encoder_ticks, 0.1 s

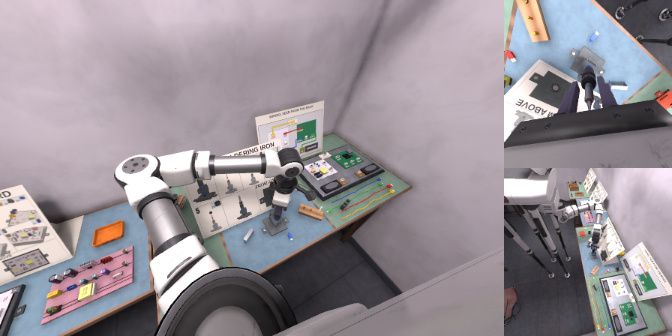R joints -28 92 91 131 89 88 -158, 530 -218 144, 0 1 -100, -83 56 0, 34. Torso joints 668. Base. Camera 247 -24 681, 67 -21 -71, -30 -95 0
1725,3097,3086,3538,3062,3048,247,34,668,0,0,2048

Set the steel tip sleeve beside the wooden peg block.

1725,3109,3063,3537,3038,3058,249,34,668,0,0,2048
